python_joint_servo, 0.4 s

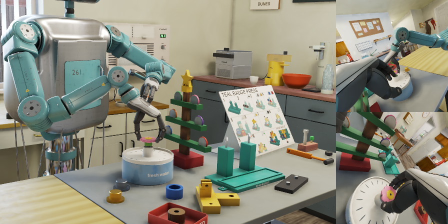R joints 39 21 -38 109 24 -86 24, 507 -99 138, 0 0 -100, 93 36 0, 48, tips 16 15 124, 21 78 126, 4 78 125. L joints 47 51 -61 131 50 -38 40, 383 32 207, -3 -54 -84, -73 59 -35, 33, tips 16 -23 124, 22 -71 125, 4 -71 125. Torso joints 343. Base. Camera 1276 -1241 488, -51 84 -19, 85 53 3
right.servo_j([0.687, 0.359, -0.667, 1.894, 0.426, -1.498, 0.426])
right.gripper.move(0.048)
right.move_thumb(0.016, 0.015, 0.124)
right.move_index(0.021, 0.078, 0.126)
right.move_middle(0.004, 0.078, 0.125)
left.servo_j([0.823, 0.891, -1.068, 2.289, 0.868, -0.655, 0.697])
left.gripper.move(0.033)
left.move_thumb(0.016, -0.023, 0.124)
left.move_index(0.022, -0.071, 0.125)
left.move_middle(0.004, -0.071, 0.125)
torso.move(0.343)
base.move(0.000, 0.000, 0.000)

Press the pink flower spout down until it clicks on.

right.servo_j([0.683, 0.361, -0.666, 1.892, 0.424, -1.492, 0.424])
right.gripper.move(0.055)
right.move_thumb(0.016, 0.011, 0.124)
right.move_index(0.021, 0.083, 0.126)
right.move_middle(0.004, 0.082, 0.126)
left.move_thumb(0.015, -0.023, 0.124)
